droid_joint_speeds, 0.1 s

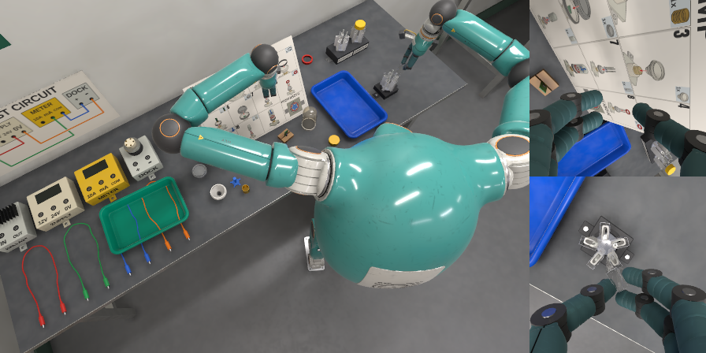R joints 78 51 -56 85 -99 91 -111, 545 -182 149, 8 7 -99, 93 -36 4, 1, tips 0 -10 146, 12 12 147, -12 5 145. L joints 50 100 -28 133 -94 75 63, 402 331 248, 43 0 -90, 89 14 43, 28, tips 0 23 146, 12 -22 147, -12 -22 147. Torso joints 479. Base. Camera -281 307 1074, 39 4 -92, -1 -100 -5

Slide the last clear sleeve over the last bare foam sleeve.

[-0.03, -0.01, -0.01, 0.00, -0.02, -0.03, 0.00, 1.00, 0.000, 0.000, 0.000, 0.000, 0.000, 0.000, 0.000, 0.000, 0.000, 0.00, 0.00, 0.00, 0.00, 0.00, 0.00, 0.00, 0.78, 0.000, 0.000, 0.000, 0.000, 0.000, 0.000, 0.000, 0.000, 0.000, 0.000, 0.000, 0.000, 0.00]
